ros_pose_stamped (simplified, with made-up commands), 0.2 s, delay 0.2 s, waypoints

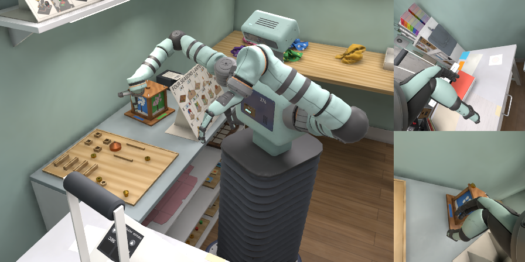R 345 -556 156, 0 0 -100, -37 -93 0, 35, tips 12 16 105, 20 63 105, 5 63 105. L 470 260 512, 0 0 -100, -100 0 0, 81, tips 13 10 103, 18 -89 104, 3 -90 105. Base. Camera 952 886 1036, -46 -69 -55, -83 55 0
right_pose: {position: {x: 0.3445, y: -0.5557, z: 0.1564}, orientation: {x: 0.982, y: -0.186, z: 0.001, w: 0.002}}
right_gripper: {position: 0.0349}
right_thumb: {thumb_x: 0.0124, thumb_y: 0.0156, thumb_z: 0.1047}
right_index: {index_x: 0.0204, index_y: 0.0631, index_z: 0.1053}
right_middle: {middle_x: 0.0055, middle_y: 0.0631, middle_z: 0.1054}
left_pose: {position: {x: 0.4702, y: 0.2595, z: 0.5121}, orientation: {x: -0.707, y: 0.707, z: -0.001, w: 0.000}}
left_gripper: {position: 0.0806}
left_thumb: {thumb_x: 0.0127, thumb_y: 0.0103, thumb_z: 0.1033}
left_index: {index_x: 0.0178, index_y: -0.0890, index_z: 0.1043}
left_middle: {middle_x: 0.0034, middle_y: -0.0895, middle_z: 0.1052}
base: {forward: 0.0000, left: 0.0000, turn_left: 0.000}

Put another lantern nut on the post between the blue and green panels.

right_pose: {position: {x: 0.3749, y: -0.4614, z: 0.1144}, orientation: {x: 0.991, y: -0.137, z: -0.001, w: -0.001}}
right_gripper: {position: 0.0352}
right_thumb: {thumb_x: 0.0117, thumb_y: 0.0155, thumb_z: 0.1048}
right_index: {index_x: 0.0204, index_y: 0.0632, index_z: 0.1053}
right_middle: {middle_x: 0.0055, middle_y: 0.0631, middle_z: 0.1053}
left_pose: {position: {x: 0.4705, y: 0.2601, z: 0.5113}, orientation: {x: -0.707, y: 0.707, z: 0.000, w: -0.001}}
base: {forward: -0.0001, left: 0.0000, turn_left: 0.000}
